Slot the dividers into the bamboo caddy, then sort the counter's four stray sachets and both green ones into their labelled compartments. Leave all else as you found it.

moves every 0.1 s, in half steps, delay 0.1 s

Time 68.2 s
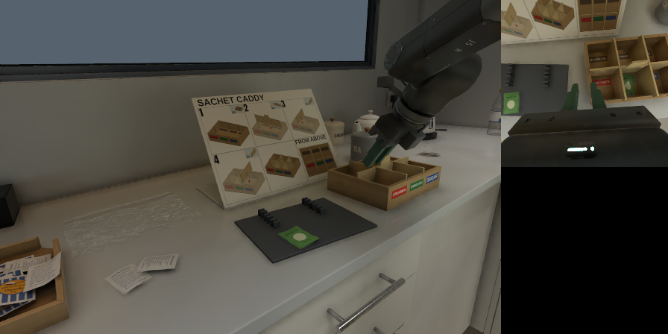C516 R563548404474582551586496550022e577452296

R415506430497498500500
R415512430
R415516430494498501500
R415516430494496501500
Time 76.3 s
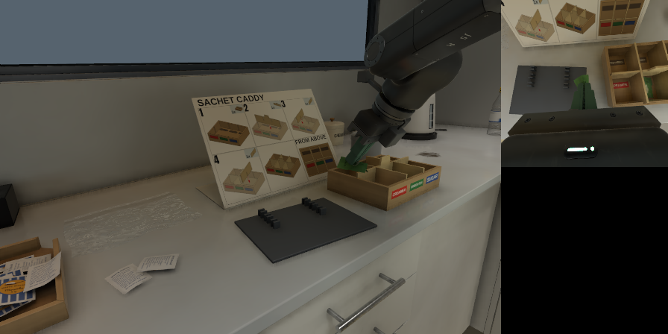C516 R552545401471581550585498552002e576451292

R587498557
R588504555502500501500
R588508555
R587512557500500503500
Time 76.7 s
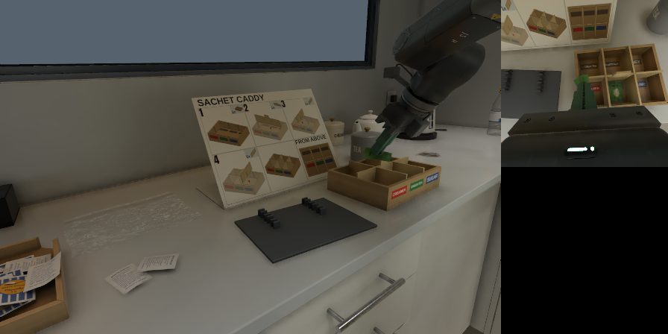C516 R574544416471581550585498553002e578453304

R581520552500498503500
R557546534500498503500
R527570517
R508572506
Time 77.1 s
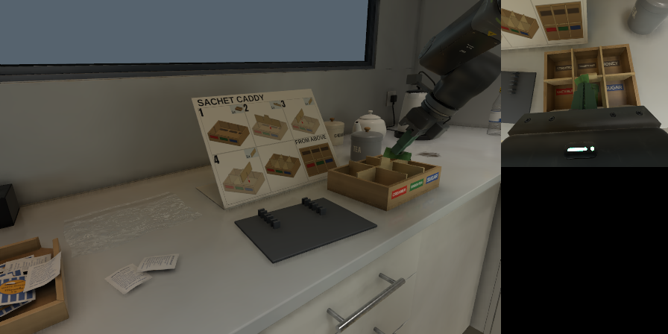C516 R591550427468581550584500554002e584457319

R501562498
R500550497
R500542497
R500524497
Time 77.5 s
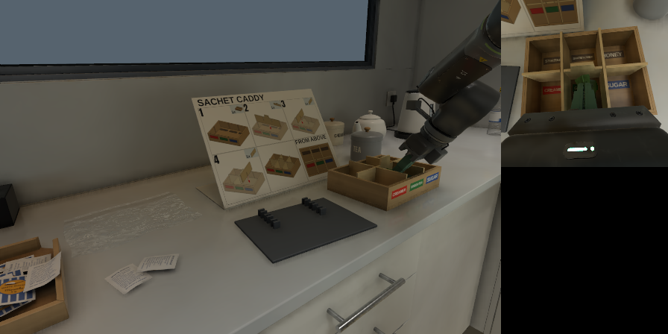C516 R592564428468580550584500554002e585460327

R498506499
hold
hold
hold
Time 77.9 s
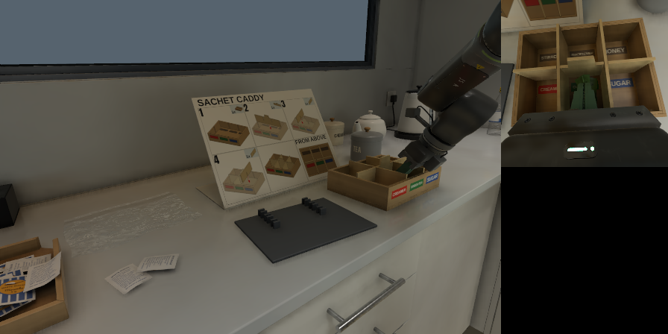C516 R592567428468581550584500554002e586461329

hold
R498498496
hold
hold
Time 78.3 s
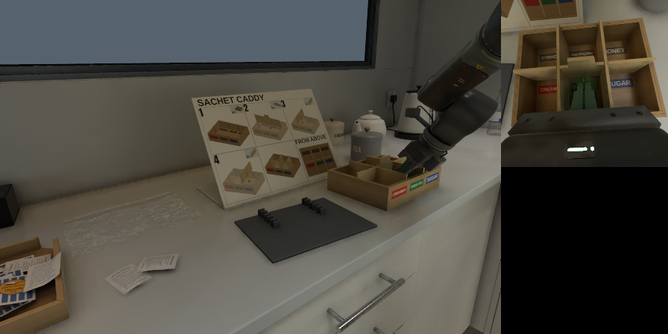C516 R592567428468581550584500554002e586461329

hold
hold
R498498499500500500520
hold
hold
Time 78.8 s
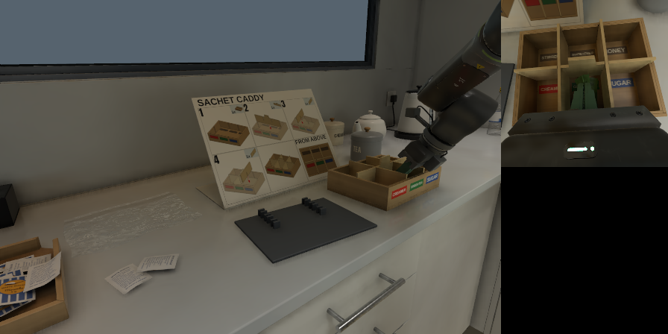C516 R592567427468581550584500554002e586461329

hold
hold
R500482497
R500456497
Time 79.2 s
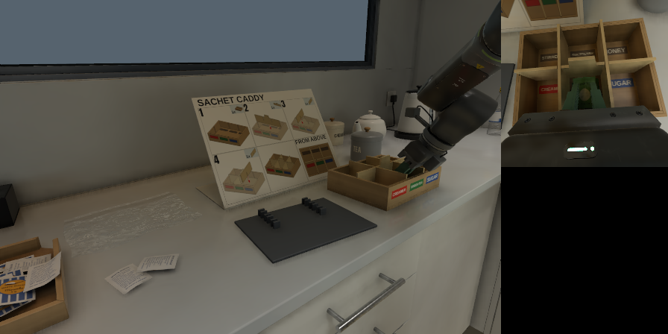C516 R591567427468581550584500554022e586461329

R492434494
R480424490501500498500
R455436480504498495500
R428460467508496493500
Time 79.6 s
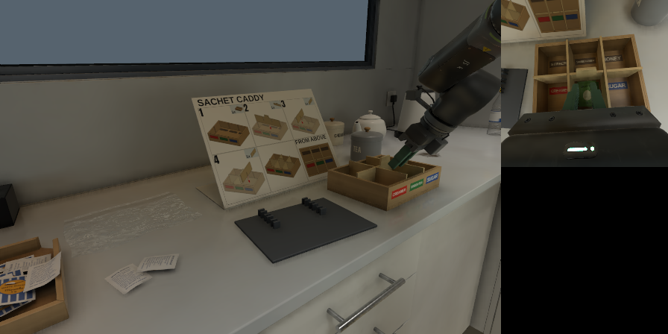C516 R590557427468581550584500554022e584457321

R412480458509494492500
R406486456508492493500
R406488456506490495500
R406490456506488495500
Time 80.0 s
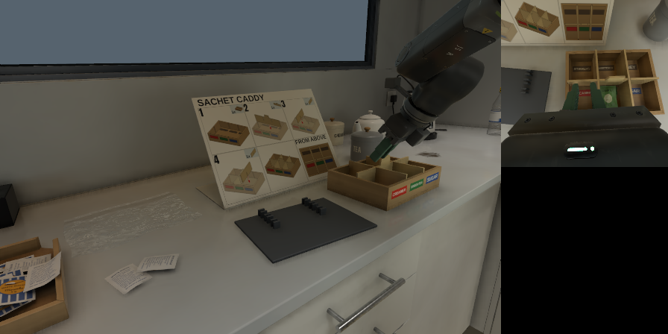C516 R572548418471579553582492557022e578453308

R406492453505488496500
R404494452504486495500
R404496452502484497500
R404496454502482497500
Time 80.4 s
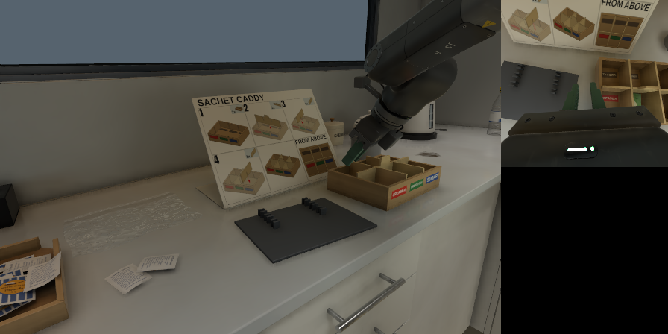C516 R552547408469578554576487564022e575452298

R404500454501480498500
R404502452500478497500
R404504452500476497500
R404506452498474499500
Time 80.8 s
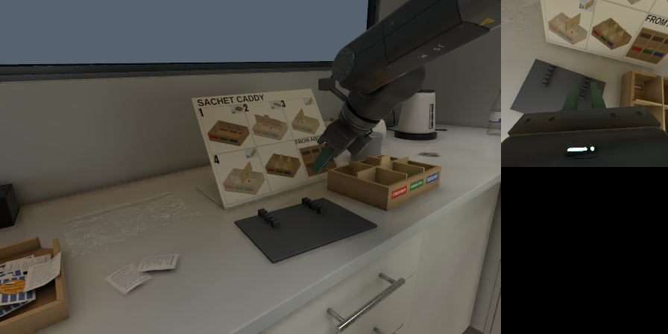C516 R534547399464579550567484572022e574451293

R404510452496474499500
R404514452496472499500
R405516450496470499500
R405516450496470499500
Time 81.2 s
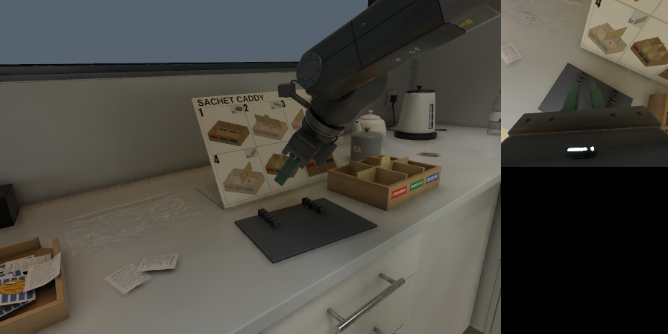C516 R513548389457580542553484584022e571452294

R405516450494470501500
R405516450492468501500
R405514450492466501500
R404512449490466503500
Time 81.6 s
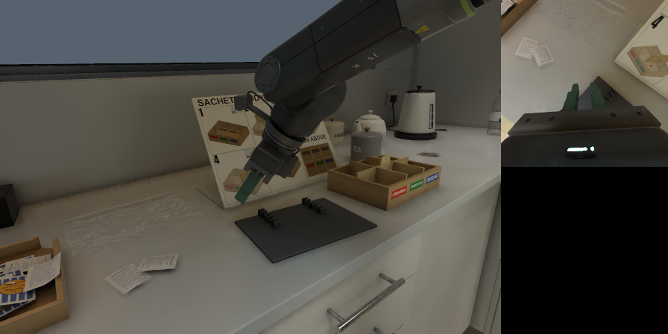C516 R490552376449582526530488595022e565453297

R406512448489468504500
R412512450488468503500
R425510457489472502500
R442508467490478503500
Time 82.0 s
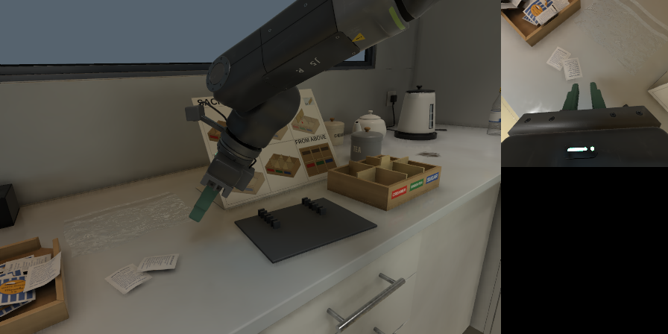C516 R470555365444583508506495600022e555455302

R463504480495486504500
hold
hold
R503498500
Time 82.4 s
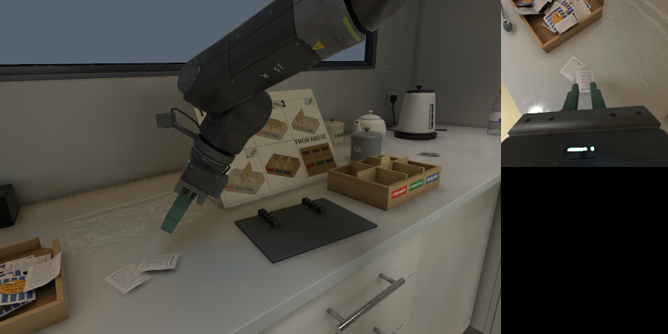C516 R461557360443582498495499600022e549457305

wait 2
R503498500
hold
R504500498
hold
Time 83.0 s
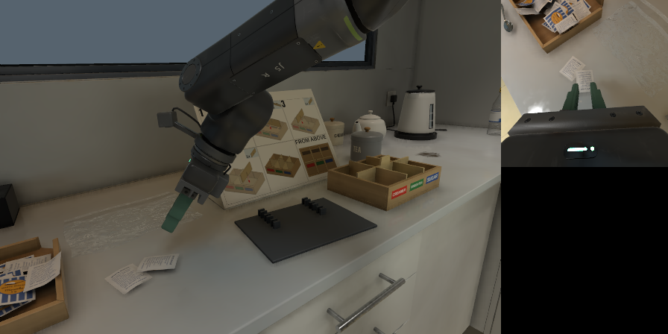C516 R462556361443582498495499600022e550457305

hold
R488516499
R476536499498500499500
R466552499
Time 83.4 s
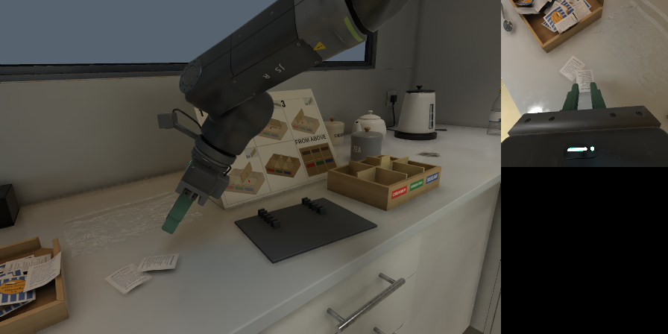C516 R461558360443582498496499600022e548457306

R466554499499500502500
R476548499
R488538499
R497526498
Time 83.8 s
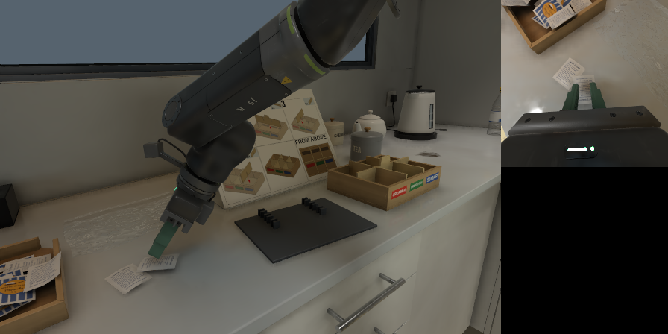C516 R454568360443582497495500600022e539462311

R501520498
R501510498
hold
hold
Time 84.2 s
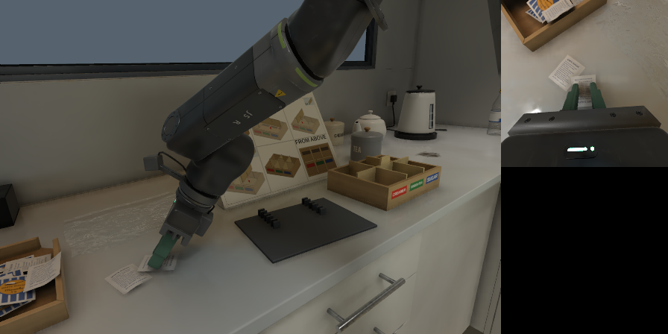C516 R453573360442582497496500600022e537463313

hold
R501504498498500499497
hold
hold
